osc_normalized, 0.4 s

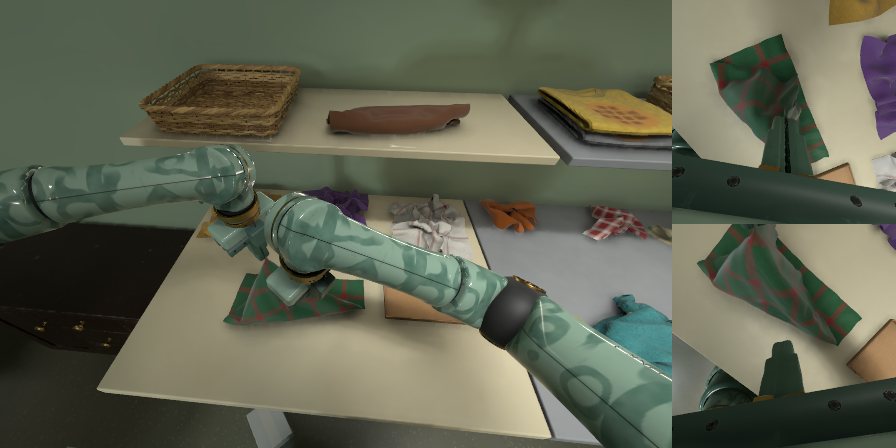R 372 87 987, 19 12 -97, 81 -57 9, 0. L 449 193 985, 10 -3 -99, 81 -58 10, 2. Base. Head 6 46. Camera 135 8 1409, 69 7 -72, 10 -99 0

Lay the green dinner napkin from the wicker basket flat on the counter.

[0.149, -0.035, 0.050, -0.047, -0.106, 0.388, 1.00, -0.074, 0.065, 0.049, -0.045, -0.107, 0.388, 0.95, 0.000, 0.000, 0.000, 0.000, 0.000]
